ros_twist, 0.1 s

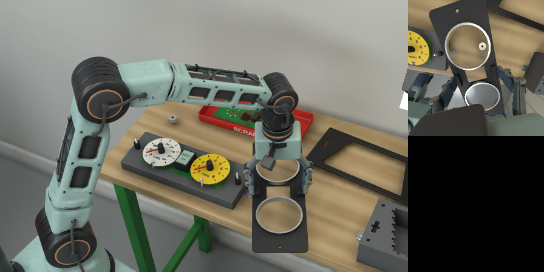R 420 -274 77, 0 0 -100, 54 -84 0, 107. Base. Camera -358 -755 1163, 53 47 -70, 59 -80 -9

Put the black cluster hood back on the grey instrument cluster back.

twist: {linear: {x: -0.001, y: 0.172, z: 0.020}, angular: {x: -0.03, y: -0.01, z: 0.74}}
gripper: {position: 0.096}
cmd_vel: {linear: {x: 0.000, y: 0.000}, angular: {z: 0.00}}
